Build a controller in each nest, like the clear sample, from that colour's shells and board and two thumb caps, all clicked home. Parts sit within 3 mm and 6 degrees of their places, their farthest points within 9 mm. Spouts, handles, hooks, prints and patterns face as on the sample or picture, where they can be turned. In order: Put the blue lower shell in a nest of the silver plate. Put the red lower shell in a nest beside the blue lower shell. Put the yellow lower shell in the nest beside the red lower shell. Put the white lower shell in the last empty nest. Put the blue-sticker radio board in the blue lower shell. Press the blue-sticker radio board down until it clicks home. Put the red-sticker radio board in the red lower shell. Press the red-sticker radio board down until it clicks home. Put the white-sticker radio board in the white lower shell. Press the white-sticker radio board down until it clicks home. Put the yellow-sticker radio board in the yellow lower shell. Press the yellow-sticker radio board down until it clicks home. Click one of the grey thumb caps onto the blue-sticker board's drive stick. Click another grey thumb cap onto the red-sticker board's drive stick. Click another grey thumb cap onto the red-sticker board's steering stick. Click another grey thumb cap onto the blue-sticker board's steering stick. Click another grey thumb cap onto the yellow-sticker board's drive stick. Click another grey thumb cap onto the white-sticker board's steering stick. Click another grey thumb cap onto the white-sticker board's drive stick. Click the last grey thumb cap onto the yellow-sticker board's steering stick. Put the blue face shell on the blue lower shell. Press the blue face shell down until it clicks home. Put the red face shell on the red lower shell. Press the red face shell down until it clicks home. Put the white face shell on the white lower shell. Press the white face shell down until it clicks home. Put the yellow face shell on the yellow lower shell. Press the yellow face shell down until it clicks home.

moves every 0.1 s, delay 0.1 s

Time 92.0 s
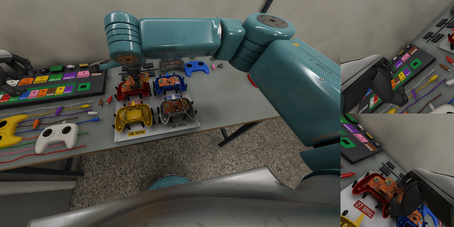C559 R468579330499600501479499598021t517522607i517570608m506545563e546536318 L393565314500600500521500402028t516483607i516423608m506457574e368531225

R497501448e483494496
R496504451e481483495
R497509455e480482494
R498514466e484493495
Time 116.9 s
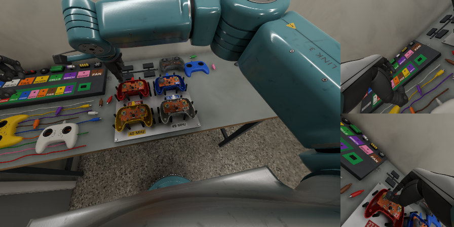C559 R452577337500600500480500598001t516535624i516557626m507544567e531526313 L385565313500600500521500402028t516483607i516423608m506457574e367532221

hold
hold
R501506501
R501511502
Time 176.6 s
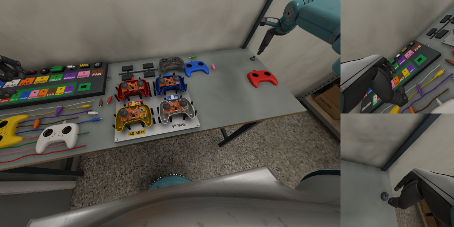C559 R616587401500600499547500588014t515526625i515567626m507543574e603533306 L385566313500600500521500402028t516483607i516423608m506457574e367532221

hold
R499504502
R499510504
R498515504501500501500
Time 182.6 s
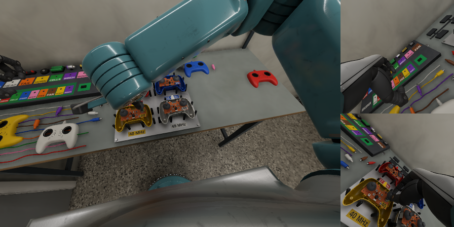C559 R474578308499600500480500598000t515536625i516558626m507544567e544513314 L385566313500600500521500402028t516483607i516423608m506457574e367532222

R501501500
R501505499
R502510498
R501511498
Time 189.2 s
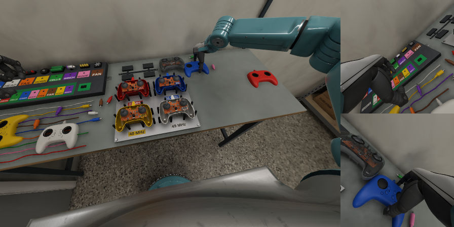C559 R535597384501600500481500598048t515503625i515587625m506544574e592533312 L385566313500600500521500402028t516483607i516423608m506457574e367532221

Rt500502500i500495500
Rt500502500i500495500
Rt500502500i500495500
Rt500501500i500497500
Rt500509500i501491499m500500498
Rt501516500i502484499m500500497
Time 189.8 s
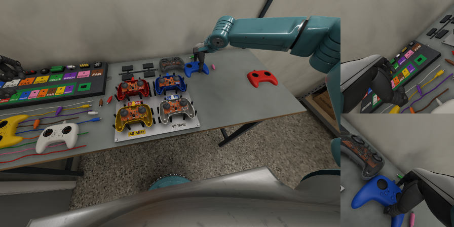C559 R535597384501600501481500598044t515504625i515582625m506544574e592533312 L385566313500600500521500402028t516483607i516423608m506457574e367532221

R501497500t501518499i502483498
R503490501t501520499i501481498m500500497
R503478501m501500497
R502465500m501500497
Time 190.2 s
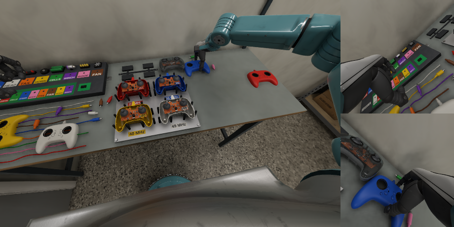C559 R536593385501600500481500598042t515505625i515581625m506544570e593531312 L385566313500600500521500402028t516483607i516423608m506457574e367532221

R496460496i502481497m500500497
R489462489e499479498
R479471479m500500497
R470480470500501500500
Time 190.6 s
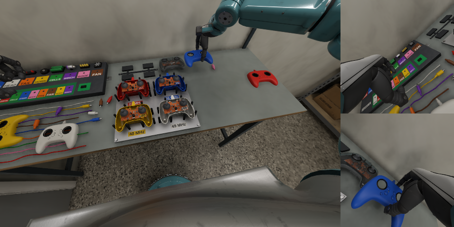C559 R531578380501600501481499598042t515505625i515581625m506544566e594523311 L385566313500600500521500402028t516483607i516423608m506457574e367532221

R464487463m500500497
R463492461499501500500
R463496460499501500500e483489505
R464497461m500501499e481488505
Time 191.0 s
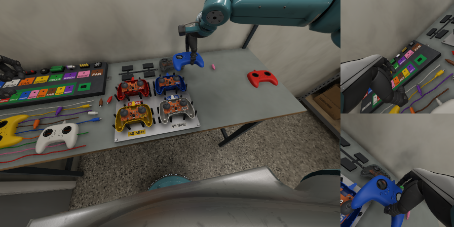C559 R518574366501600500483500599042t515505625i515581625m506544564e590520312 L385566313500600500521500402028t516483607i516423608m506457574e367532221

R465500462500501500500
R468505464
R475510473499501500500
R485514484
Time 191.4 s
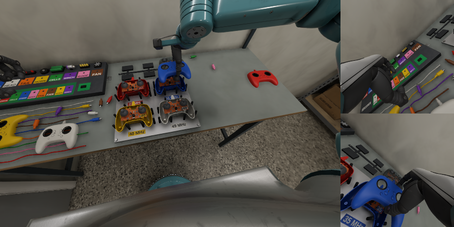C559 R503575349501600501484499599043t515505625i515581625m506545563e579517315 L385565313500600500521500402028t516483607i516423608m506457574e367532221

R494513493
hold
R500501500
hold
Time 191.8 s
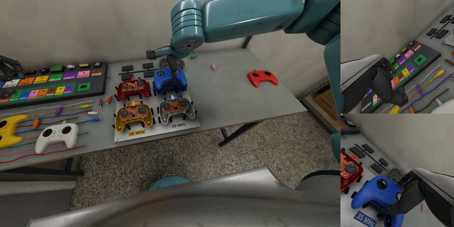C559 R501578347501600500485500599043t515505625i515581625m506545563e578518315 L385565313500600500521500402028t516483607i516423608m506457574e367532221

hold
R500504502500500501500
R500509504
R500514503
R500516502e497507502
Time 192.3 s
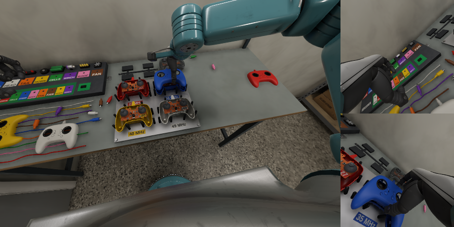C559 R501581348500600500485500599043t515505625i515581625m506545563e578520316 L385565313500600500521500402028t516483607i516423608m506457574e367532221

R500515500e498503501
R500510500e498504501
R500505500e498504501
Re501500500
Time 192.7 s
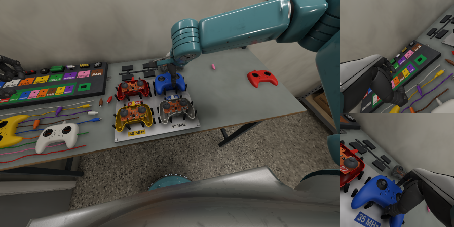C559 R501586348500600500485500599043t515505625i515581625m506545563e577522317 L385566313500600500521500402028t516483607i516423608m506457574e367532222

R500502500
hold
R500500500
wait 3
Rt501517499i501485498
R500501500t500507500i500494500
Rt500499500i500501500
R500502500t500499500
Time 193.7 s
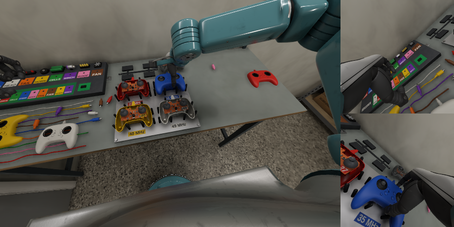C559 R501586348500600500485500599044t515504624i515581625m506545563e577522316 L385566313500600500521500402028t516483607i516423608m506457574e367532221

Rt500498500i500501500
Rt500498500i500502500
Rt500496500i500505500m500500501
Rt500492500i500513500m500499505
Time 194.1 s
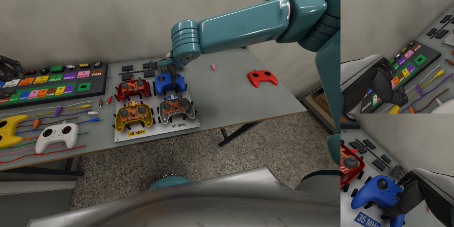C559 R501587348500600500485500599049t515501624i515585625m506545563e577522316 L385566313500600500521500402028t516483607i516423608m506457574e367532221

Rt500495500i500510500m500500506
Rt500499500m500500506
Rt500503500m500500506
R500499500m500499505
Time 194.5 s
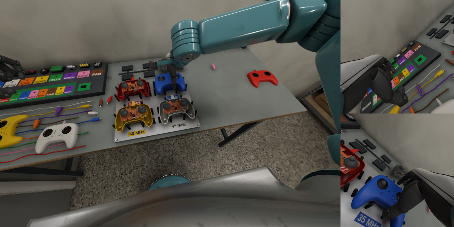C559 R501587348500600500485500599058t515497625i515595625m506544570e577522316 L385566313500600500521500402028t516483607i516423608m506457574e367532221

hold
R500496500
R500493500m500500501
R500488499
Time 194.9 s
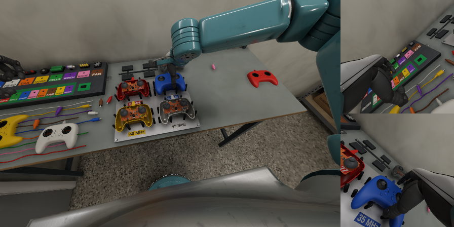C559 R501585348500600500485500599055t515499625i515595625m506543574e577521316 L385566313500600500521500402028t516483607i516423608m506457574e367532221

R500483499499500500500
R499482494497499499500
R499483488495498499500
R498490482494498499500
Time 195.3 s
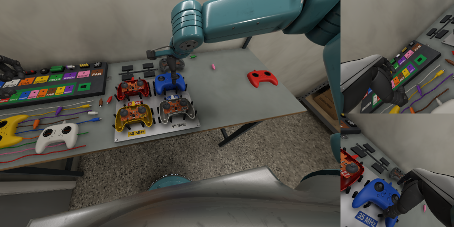C559 R501579346501600497484503599056t515499625i515595625m506543574e578519316 L385566313500600500521500402028t516483607i516423608m506457574e367532221

R498496479494498499500
R498503480494498499500e499498500
R498507483495498499500e499498500
R499509489
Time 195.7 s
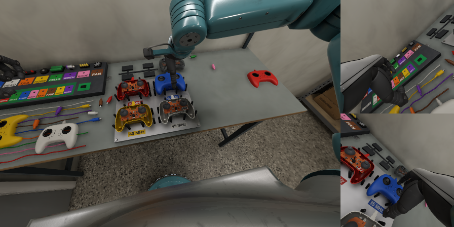C559 R500578336502599488481512597056t515499625i515595625m506543574e577517315 L385565313500600500521500402028t516483607i516423608m506457574e367532221

R499509495498499500500
R500511499
R500511500
R501513500
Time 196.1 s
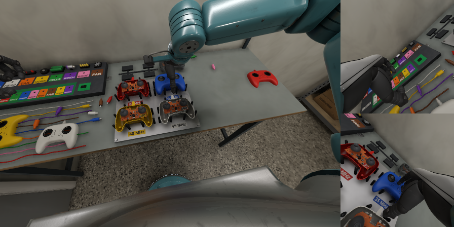C559 R500581336502599488479512597055t515499625i514594625m506543574e577518316 L385566313500600500521500402028t516483607i516423608m506457574e367532222

R501516500
R501516500
R502515499i502503500
R502511499
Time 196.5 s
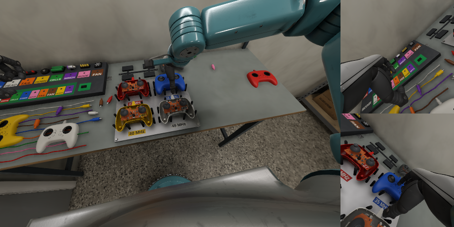C559 R499582336501600491479509597054t515499625i514593625m506543574e577519316 L385566313500600500521500402028t516483607i516423608m506457574e367532222

R502507499i503504500
R502502500
R501498500i502504500
R500497500
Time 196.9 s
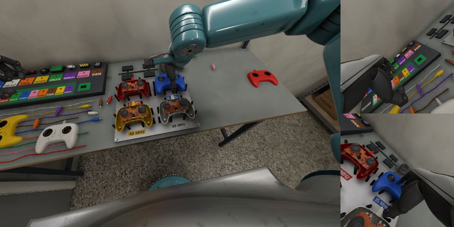C559 R500581335502599488480512597056t515499625i516596625m506543574e577518316 L385566313500600500521500402028t516483607i516423608m506457574e367532221

hold
Ri499498500
hold
R500499500
R500493500
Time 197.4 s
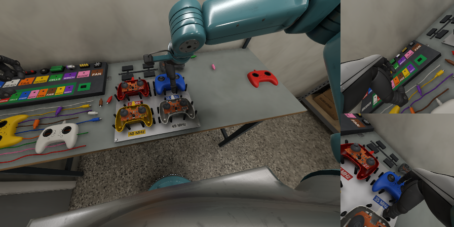C559 R500580335502599487480514597056t515499625i516596625m506543574e577518316 L385565313500600500521500402028t516483607i516423608m506457574e367532221

R501485500
R510481503
R522481506501501500500e521490491
R536487509e534495487
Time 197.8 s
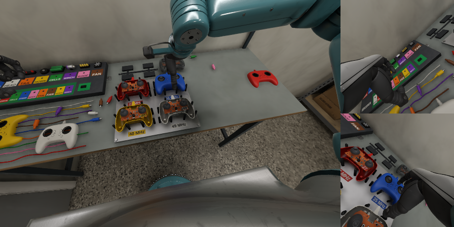C559 R503574336502599487480514597056t515499625i515595625m506543574e582515313 L385566313500600500521500402028t516483607i516423608m506457574e367532221

R546494512501501500500e543501483
R552500513501501500500
R553502513502501500500
R553503514
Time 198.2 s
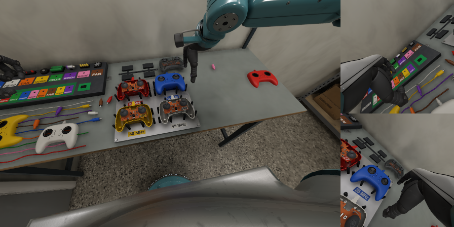C559 R520572341502599488481512597056t515499625i515595625m506543574e596516308 L385566313500600500521500402028t516483607i516423608m506457574e367532221

R554503514502501500500
R553503513502501500500e535511471
R553503513502501500500e531511470
R553502514502501500500e528512470
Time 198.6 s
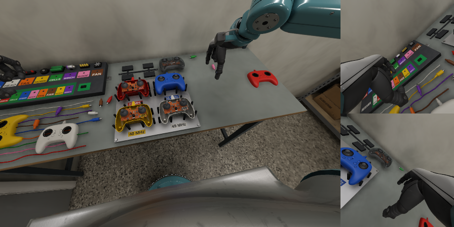C559 R545573347501600491482509598056t515499625i515595625m506543574e617523293 L385565313500600500521500402028t516483607i516423608m506457574e367532221

R553502514502501500500e524512471
R553503513502501500500
R553503513502502500500
R553503513502502500500
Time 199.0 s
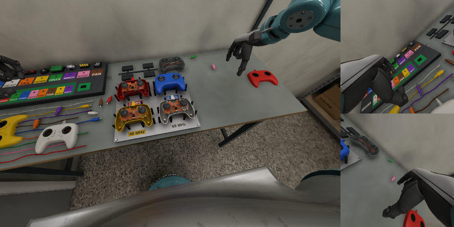C559 R565574353500600494483506598056t515499625i515595625m506543574e625527284 L385565313500600500521500402028t516483607i516423608m506457574e367532221

R553502514502501500500
R553502514502501499500
R553502514502501499500
R553504513502501500500
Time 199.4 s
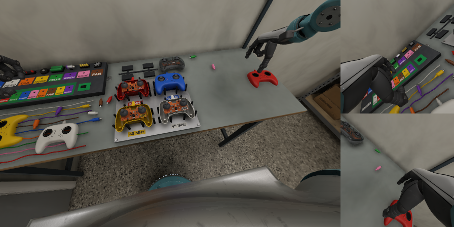C559 R591575360500600497486503599056t515499625i515595625m506543574e630532274 L385565313500600500521500402028t516483607i516423608m506457574e367532221

R552506513502501500500
R546513512502501500500
R537522510
R523525506501501499500
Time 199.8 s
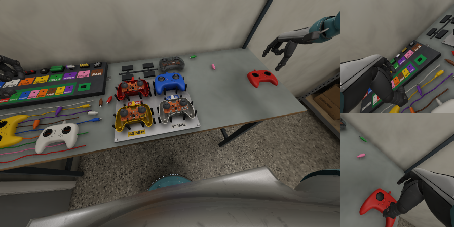C559 R611579366499600499487501599056t515499625i515595625m506543574e631534272 L385565313500600500521500402028t516483607i516423608m506457574e367532221

R509522502
R501514500
hold
R500501500
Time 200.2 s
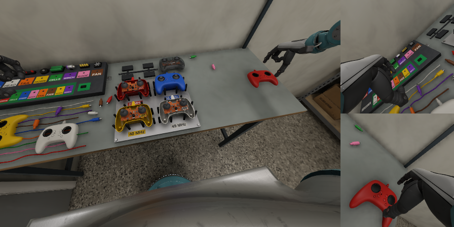C559 R615587367500600500488500599056t515499625i515595625m506543574e631535272 L385565313500600500521500402028t516483607i516423608m506457574e367532221

hold
R500501500
R499505500
R498510500500501500500
R498517501
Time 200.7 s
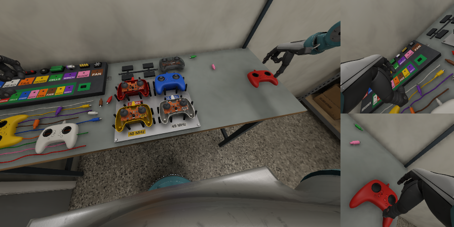C559 R615588367500600500488500599056t515499625i515595625m506543574e631535272 L385565313500600500521500402028t516483607i516423608m506457574e367532221

R499521501500501501500
R500519500
R500513500500501500500
R500507500
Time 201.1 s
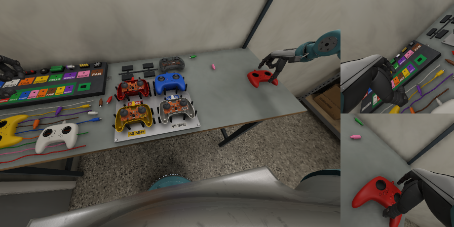C559 R615595367499600500489500599056t515499625i515595625m506543574e631536273 L385565313500600500521500402028t516483607i516423608m506457574e367532221

hold
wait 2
Rt501504500i500495500
hold
Rt500504500i500495500
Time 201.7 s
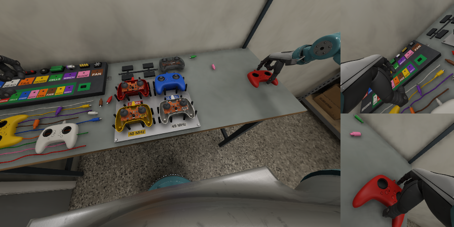C559 R615597367500600500490500599052t515501625i515592625m506543574e631536273 L385565313500600500521500402028t516483607i516423608m506457574e367532221

Rt500504500i500495500
Rt500504500i500495500
Rt500504500i500495500
Rt500504500i500495500
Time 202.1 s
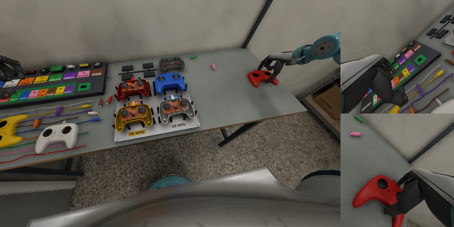C559 R615597367500600500490500599045t515505625i515587625m506543574e631536273 L385565313500600500521500402028t516483607i516423608m506457574e367532221

Rt500504500i500495500
Rt500505500i500494500m500500499
Rt501512500i501488500m500500497
Rt501519499i501481498
Rm500500497
R500498500t501520498i502481498m500500497
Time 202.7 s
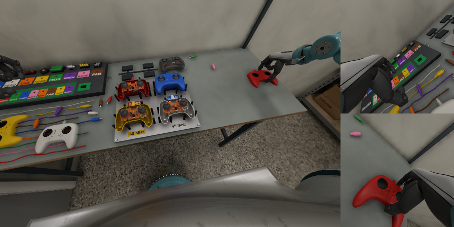C559 R615597367500600500490500599041t515507625i515583625m506543572e631536273 L385565313500600500521500402028t516483607i516423608m506457574e367532221

R500491500i502481498m500500497
R499481500m500500497
R499468500m500500497
R496461500
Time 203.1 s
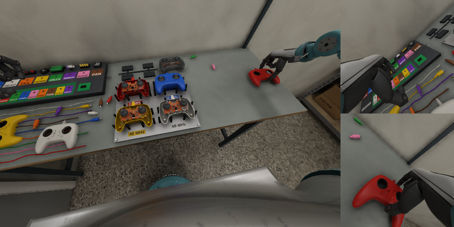C559 R615592367500600500490500599041t515508624i516583625m506543568e631535272 L385565313500600500521500402028t516483607i516423608m506457574e367532221

R488462498m500500497
R477470496
R463480493500499500500
R452488492m500501498
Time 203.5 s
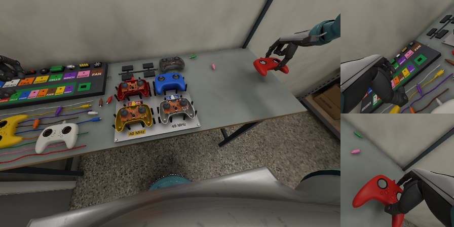C559 R610578366500600500490500599041t515508624i516583625m506543565e631534272 L385565313500600500521500402028t516483607i516423608m506457574e367532221

R447494491
R446498491
R447499491e493494516
R447499491e489492521
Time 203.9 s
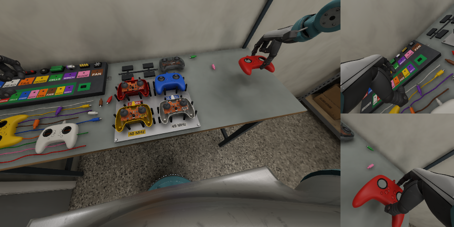C559 R585575361500600500489500599041t515508624i516583625m506544563e628532278 L385565313500600500521500402028t516483607i516423608m506457574e367532221

R447499491499499500500e487492523
R446500491e484492526
R446499491500499501500
R447499491
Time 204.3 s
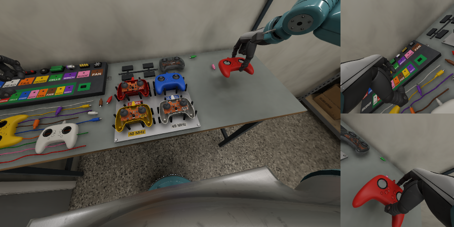C559 R563574357500600500488500599041t515508624i516583625m506544563e622529288 L385565313500600500521500402028t516483607i516423608m506457574e367532221

R447499491
R447499491500499500500
R447499490e467490530
R447499490500499500500e463489529
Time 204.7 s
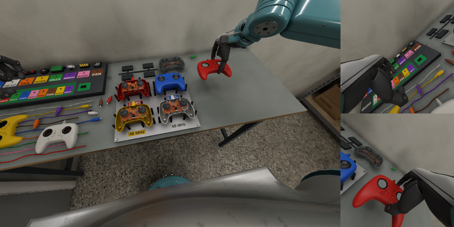C559 R543574354500600500487500599041t515508624i516583625m506544563e613527298 L385566313500600500521500402028t516483607i516423608m506457574e367532221

R447498491e459490528
R447499491e457493526
R447499491500499501500e454495523
R447499491e453494519
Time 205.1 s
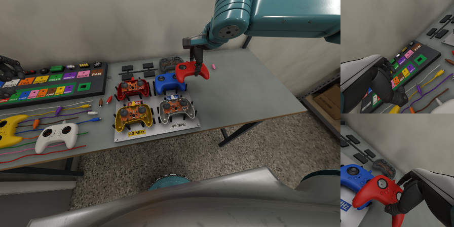C559 R520573349500600500487500599041t515508624i516583625m506544563e596523310 L385565313500600500521500402028t516483607i516423608m506457574e367532221

R447499491500499500500
R447499491500499500500
R447499491
R447499491e448496505
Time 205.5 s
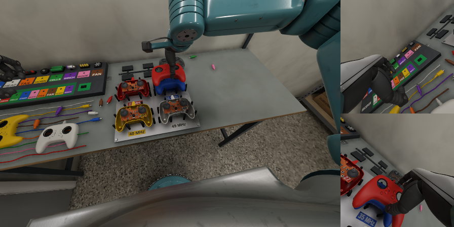C559 R494573345500600500485500599041t515508624i516583625m506544563e569521318 L385566313500600500521500402028t516483607i516423608m506457574e367532221

R447499490
R448501491
R452506492500499501500
R461510493
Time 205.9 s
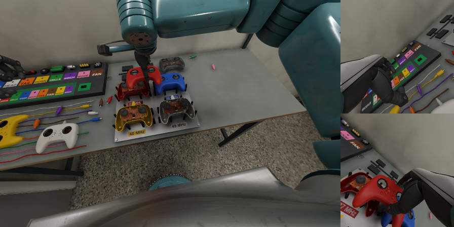C559 R472574340500600499485501599041t515508624i516583625m506544563e547522317 L385566313500600500521500402028t516483607i516423608m506457574e367532222

R476514495
R489514498
R497508500
Re499498500
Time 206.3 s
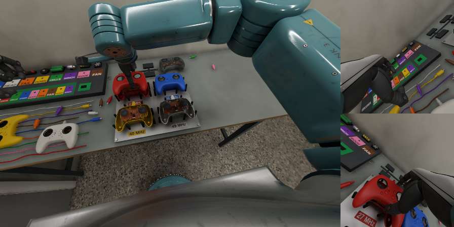C559 R463579339500600499485501599041t515508624i516583625m506544563e541525316 L385566313500600500521500402028t516483607i516423608m506457574e367532222

hold
hold
R501504502
R501509503
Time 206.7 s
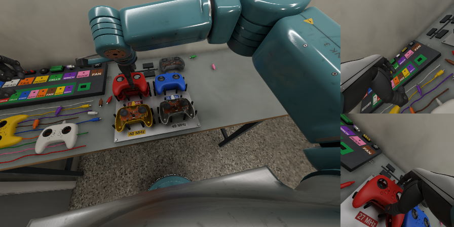C559 R463579338499600500484500599041t515508624i516583625m506544563e541524316 L385565313500600500521500402028t516483607i516423608m506457574e367532221

R501514502
R500515501
R500513500
R500509500
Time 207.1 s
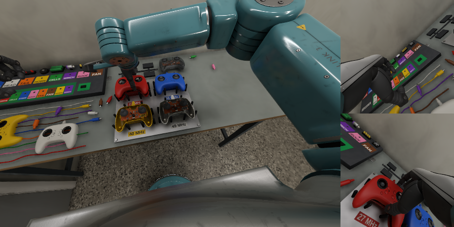C559 R463584339499600499484500599041t515508624i516583625m506544563e541528316 L385565313500600500521500402028t516483607i516423608m506457574e367532221

R500505500
hold
R500502499500500499500
hold
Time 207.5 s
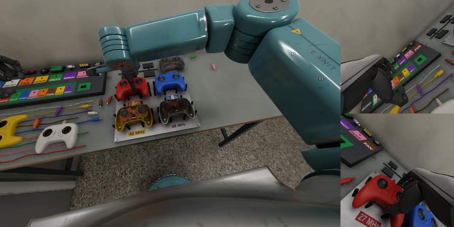C559 R463586339499600500484500599041t515508624i516583625m506544563e540528316 L385565313500600500521500402028t516483607i516423608m506457574e367532221

hold
R500500500500500500500
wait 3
Rt502516499i501484498
R500501500t501507500i500493500
R500502500t500499500i500501500
Ri500501500
